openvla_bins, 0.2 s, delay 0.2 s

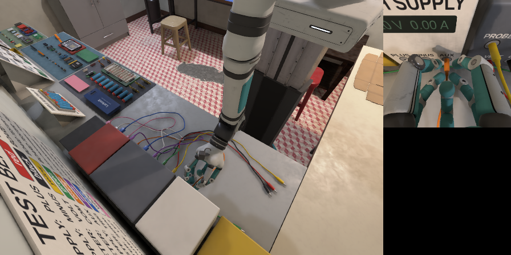R 12 192 625, -48 87 13, -13 -21 97, 25, tips 0 -29 147, 27 -9 146, 7 10 146, 12 -17 93, -11 -4 147. Base. Camera 669, -3 -60 -80

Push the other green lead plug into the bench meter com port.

138 117 123 128 126 125 41 128 128 128 128 128 128 128 128 128 128 128 128 128 128 128 128 128 128
